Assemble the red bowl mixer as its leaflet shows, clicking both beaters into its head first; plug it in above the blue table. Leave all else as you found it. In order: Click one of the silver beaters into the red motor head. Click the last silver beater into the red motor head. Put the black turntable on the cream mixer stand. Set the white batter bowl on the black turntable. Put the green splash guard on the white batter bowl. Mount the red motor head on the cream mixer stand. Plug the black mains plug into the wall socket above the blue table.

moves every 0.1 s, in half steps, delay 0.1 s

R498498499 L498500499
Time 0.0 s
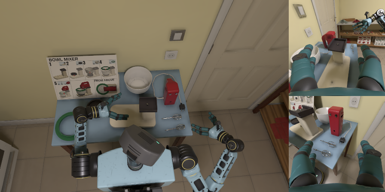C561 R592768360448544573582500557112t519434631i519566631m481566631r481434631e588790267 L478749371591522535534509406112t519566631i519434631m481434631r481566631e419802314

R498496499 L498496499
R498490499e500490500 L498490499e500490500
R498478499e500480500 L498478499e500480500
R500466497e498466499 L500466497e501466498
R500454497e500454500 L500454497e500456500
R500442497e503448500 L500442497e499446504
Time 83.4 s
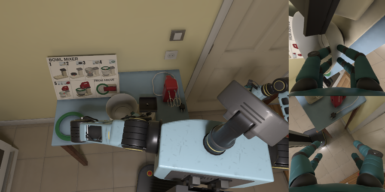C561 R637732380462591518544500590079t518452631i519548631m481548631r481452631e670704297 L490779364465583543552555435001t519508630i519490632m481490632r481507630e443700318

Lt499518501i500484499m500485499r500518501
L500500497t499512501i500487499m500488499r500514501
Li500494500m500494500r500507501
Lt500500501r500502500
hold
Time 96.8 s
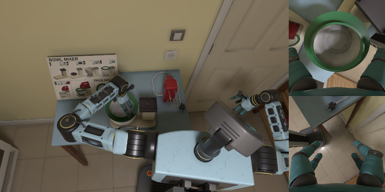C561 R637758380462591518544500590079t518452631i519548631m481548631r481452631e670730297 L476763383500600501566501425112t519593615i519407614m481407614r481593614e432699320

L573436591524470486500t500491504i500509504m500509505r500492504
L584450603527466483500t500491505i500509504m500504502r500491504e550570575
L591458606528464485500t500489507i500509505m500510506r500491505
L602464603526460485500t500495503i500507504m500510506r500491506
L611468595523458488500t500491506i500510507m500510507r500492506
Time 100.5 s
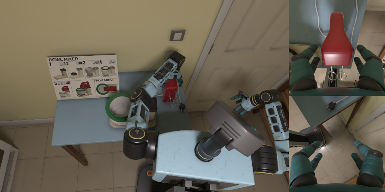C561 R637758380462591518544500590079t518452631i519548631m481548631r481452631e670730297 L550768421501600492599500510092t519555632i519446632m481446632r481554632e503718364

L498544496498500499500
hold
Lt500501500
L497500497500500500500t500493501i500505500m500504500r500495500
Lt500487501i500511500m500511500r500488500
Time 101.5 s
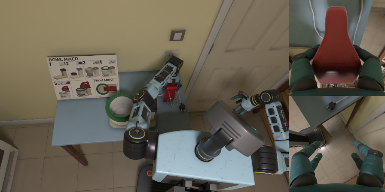C561 R637758380462591518544500590079t518452631i519548631m481548631r481452631e670730297 L550777421501599490599500510069t519542631i519456631m481456632r481543631e506720363

Lt500481497i500527496m500526496r500471496
Lt500472495i500539491m500538492r500459490
Lt500474495
L497498497
hold
Lr500462491
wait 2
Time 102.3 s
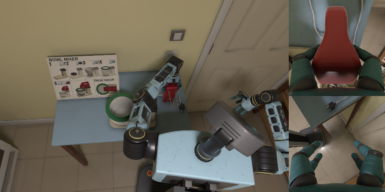C561 R637758380462591518544500590079t518452631i519548631m481548631r481452631e670730297 L550777421501599490599500510066t519540631i519458631m481458631r481542631e506720363

L497478497
L497460497
L497446497
L498444496
L498454496
L498470496e499484507
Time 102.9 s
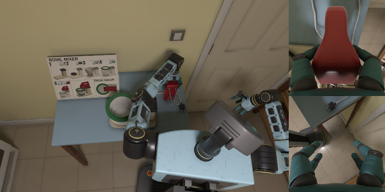C561 R637758380462591518544500590079t518452631i519548631m481548631r481452631e670730297 L550770421501599490599500510066t519540631i519458631m481458631r481541631e505719364

Le501486506
L497490497
hold
hold
hold
hold
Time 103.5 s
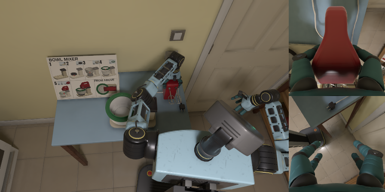C561 R637758380462591518544500590079t518452631i519548631m481548631r481452631e670730297 L550768421501599490599500510066t519540631i519458631m481458631r481541631e504717364

hold
L497494495
hold
hold
L498492496
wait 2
L474482507507506495500
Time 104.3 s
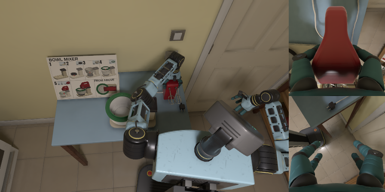C561 R637758380462591518544500590079t518452631i519548631m481548631r481452631e670730297 L550768421501599490599500510066t519540631i519458631m481458631r481541631e504717364

L449470518513512487500
L420456527521518481500
L405448527526524478500
L404444519530526476500
L408442507532528474500
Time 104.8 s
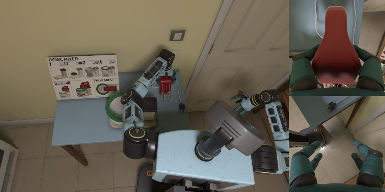C561 R637758380462591518544500590079t518452631i519548631m481548631r481452631e670730297 L537761427513599502599487497066t519540631i519458631m481458631r481541631e488721362

L421444495533528473500e389516455
L429446483533528473500e393514448
L435446475533528473500
L438448472533528473500
L440448472533528470500
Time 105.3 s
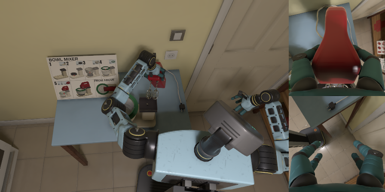C561 R637758380462591518544500590079t518452631i519548631m481548631r481452631e670730297 L524752425532593518593473476066t519540631i519458631m481458631r481541631e470724354

L440450472533528470500
L440450472534528471500
L440450472534528471500
L442450473534528471500
L441450474533528470500
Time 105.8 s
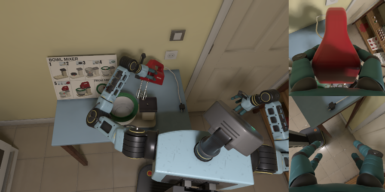C561 R637758380462591518544500590079t518452631i519548631m481548631r481452631e670730297 L513743421554579529580464451065t519540631i519458631m481458631r481541631e454725340

L441450474533528470500
L441450474533528470500
L444452474534526471500
L446454471535526470500
L450458466534526468500
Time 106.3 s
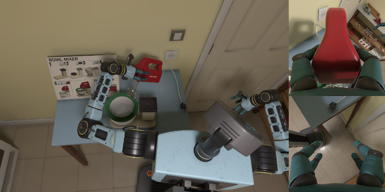C561 R637758380462591518544500590079t518452631i519548631m481548631r481452631e670730297 L502733416573560532561464429065t519539631i519458631m481458631r481541631e446725328

L457460461534528468500
L463464457534528468500
L469468453534528468500
L475472446534528468500
L482476441534528468500
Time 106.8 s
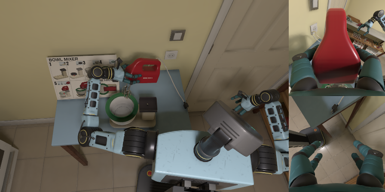C561 R636758380462591518544500590079t518452631i519548631m481548631r481452631e670730297 L494726408589537528539473412065t519539631i519458631m481458631r481541631e446730321

L487480434534528468500
L491482433534530468500
L492482431532530467500
L493488430531530469500
L496516427529526472500
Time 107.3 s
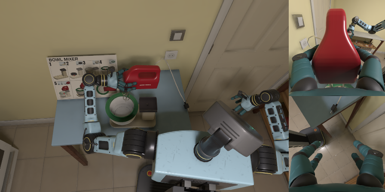C561 R636758380462591518544500590079t518452631i519548631m481548631r481452631e670730297 L491722396598514515516489402065t519539631i519458631m481458631r481541631e451736316

L500548428523522475500
L503582437515516482500
L503602453
L504610470
L504606483e514510486
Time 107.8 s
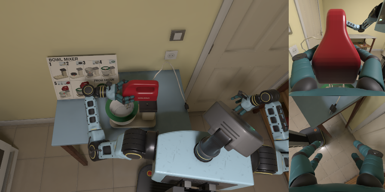C561 R637758380462591518544500590079t518452631i519548631m481548631r481452631e670730297 L491736383600501504504500400065t519540631i519458631m481458631r481541631e458744308

L505592491e501500493
L502574494e496496499
L502548494e499498502
Le500500503
hold
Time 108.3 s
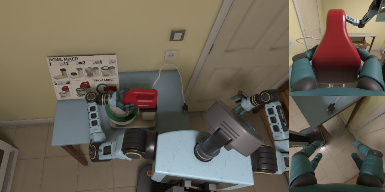C561 R636758380462591518544500590079t518452631i519548631m481548631r481452631e670730297 L491751383600500503503500400065t519539631i519458631m481458631r481541631e458744307

hold
hold
hold
hold
hold
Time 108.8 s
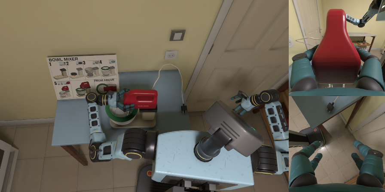C561 R637758380462591518544500590079t518452631i519548631m481548631r481452631e670730297 L491751383600501503503500400065t519539631i519458631m481458631r481541631e458744307

L503496497
L504496498
hold
hold
hold
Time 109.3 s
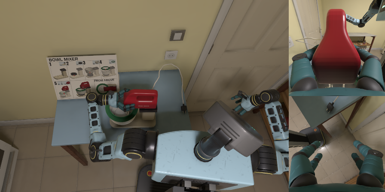C561 R637758380462591518544500590079t518452631i519548631m481548631r481452631e670730297 L492751383600501503503500400065t519539631i519458631m481458631r481541631e458744307

hold
hold
hold
Lt500477496m500538491
hold
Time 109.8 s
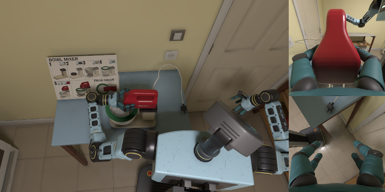C561 R637758380462591518544500590079t518452631i519548631m481548631r481452631e670730297 L492751383600501503503500400065t519540631i519458631m481458631r481541631e458744307

hold
hold
hold
hold
hold
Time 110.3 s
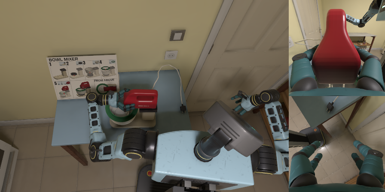C561 R637758380462591518544500590079t518452631i519548631m481548631r481452631e670730297 L492751383600501503503500400065t519540631i519458631m481458631r481541631e458744307

hold
hold
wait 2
L500500497502500494500
L501506496502498491500
L503510497502498491500
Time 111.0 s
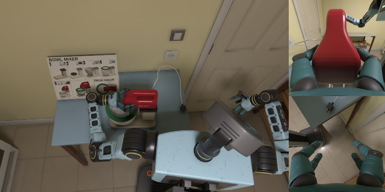C561 R637758380462591518544500590079t518452631i519548631m481548631r481452631e670730297 L492751383600500504504500400065t519540631i519458631m481458631r481541631e458744307

L504510495502500491500
L503510497
L501510496
L501510496
L501512496
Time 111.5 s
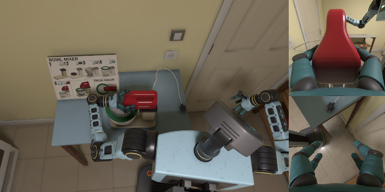C561 R637758380462591518544500590079t518452631i519548631m481548631r481452631e670730297 L492754383600497504504500400065t519540631i519458631m481458631r481541631e459745308

L503512497501500496500
L501512498
L501510498
L503508497
hold
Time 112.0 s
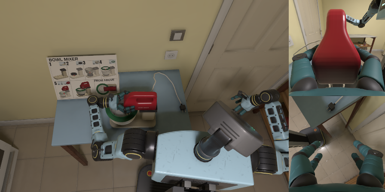C561 R636758380462591518544500590079t518452631i519548631m481548631r481452631e670730297 L492757383600496504504501400065t519540631i519458631m481458631r481541631e460745309

hold
hold
hold
hold
hold
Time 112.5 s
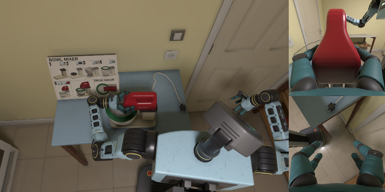C561 R636758380462591518544500590079t518452631i519548631m481548631r481452631e670730297 L492758383600496504504501400065t519540631i519458631m481458631r481541631e460745309

hold
hold
hold
hold
hold
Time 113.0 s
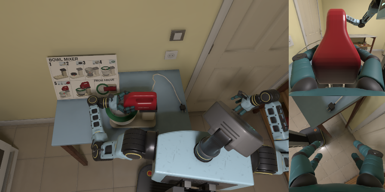C561 R636758380462591518544500590079t518452631i519548631m481548631r481452631e670730297 L492758383600496504504501400065t519540631i519458631m481458631r481541631e460745309

hold
L501496498
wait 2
L503496497501500498500
L500496497
hold
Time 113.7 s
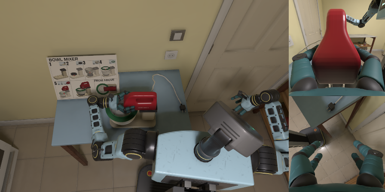C561 R637758380462591518544500590079t518452631i519548631m481548631r481452631e670730297 L492757383600496504504501400065t519540631i519458631m481458631r481541631e460745309

hold
hold
hold
hold
hold
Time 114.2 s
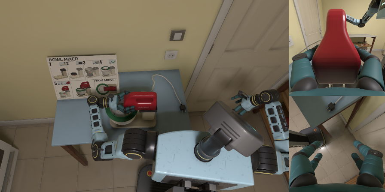C561 R637758380462591518544500590079t518452631i519548631m481548631r481452631e670730297 L492757383600496504504501400065t519540631i519458631m481458631r481541631e460745309

hold
hold
L500498497500500500500t500484498i500526496m500525496r500475496
Lt500496500i500506500m500506500r500494500
Lt500502500i500498500m500498500r500502500
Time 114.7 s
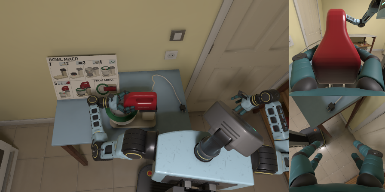C561 R637758380462591518544500590079t518452631i519548631m481548631r481452631e670730297 L492757383600497504504501400066t519540631i519458631m481457631r481541631e460745309

Lt500504500i500497500m500497500r500504500
L500500497t500508500i500494500m500494500r500506500
Lt500518500i500483500m500483500r500517500
Lt500515500i500486500m500486500r500513500
Lt500509500i500492500m500492500
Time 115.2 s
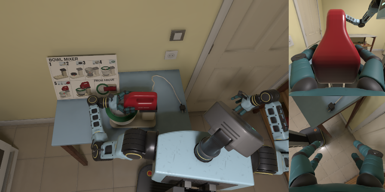C561 R637758380462591518544500590079t518452631i519548631m481548631r481452631e670730297 L491757383600497504504501400090t519553631i519447632m481447632r481552631e460745309

Li500498499
hold
L494498498
L473494495498500499500e483488504
L446490489499498502500e463474498
L420482475498492509500e451464475
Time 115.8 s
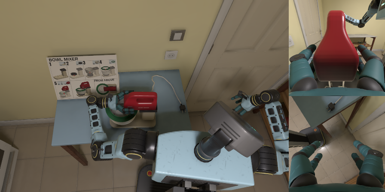C561 R637758380462591518544500590079t518452631i519548631m481548631r481452631e670730297 L489757382600496504504501400100t519558631i519442631m481442631r481558631e459745309

L407474459499484517500
L409468443498478524500
L418464432499474530500
L427464429498470534500
L431464427498470534500
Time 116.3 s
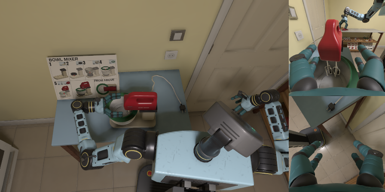C561 R636758380462591518544500590079t518452631i519548631m481548631r481452631e670730297 L472752374598511517517501401100t519558631i519442631m481442631r481558631e450738298

L431466427498470534500
L431466427496470533500
L431468427495470535500
L432468425496470533500
L435468428498470534500
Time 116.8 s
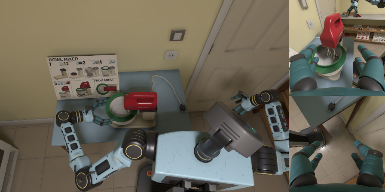C561 R637758380462591518544500590079t518452631i519548631m481548631r481452631e670730297 L457746360586534537537506407100t519558631i519442631m481442631r481558631e451731277

L440470435497474532500e530486442
L449476445497478526500
L462484458497484519500
hold
L489496488
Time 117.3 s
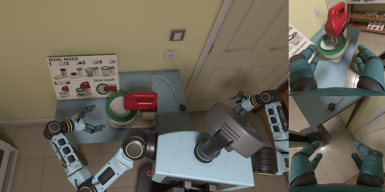C561 R637758379462591518544500590079t518452631i519548631m481548631r481452631e670730297 L446742350571550550550513415100t519558631i519442631m481442631r481558631e456728266

L497498495
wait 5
L500500500
hold
hold
hold
L501500498 B501501501
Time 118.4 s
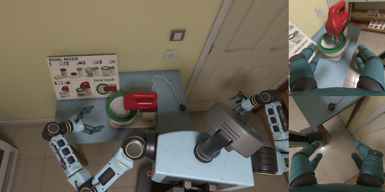C561 R637758380462591518544500590079t518452631i519548631m481548631r481452631e670730297 L445741349570551550551513415100t519558631i519442631m481442631r481558631e456728265

B503508508
B508520518
B513532529
B517542539
B519551547
